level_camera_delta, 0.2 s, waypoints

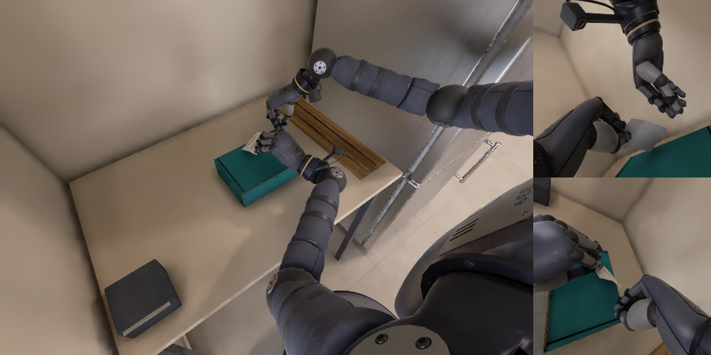R 30 537 618, 0 100 0, -100 0 9, 0, tips 15 41 124, 21 51 126, 4 49 125, -12 51 122, -27 53 110. L -19 525 529, -73 47 50, 38 88 -27, 0, tips 18 -41 124, 20 -51 126, 5 -49 123, -12 -44 120, -28 -49 110. Base. Camera 1474, -1 79 61, 100 2 0

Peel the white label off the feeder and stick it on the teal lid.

R500500500500500500501t501503499i500497499m500499499r500500500l500500500 L506524489500500499501t500481492i500513494m500506497r500499501l500500500
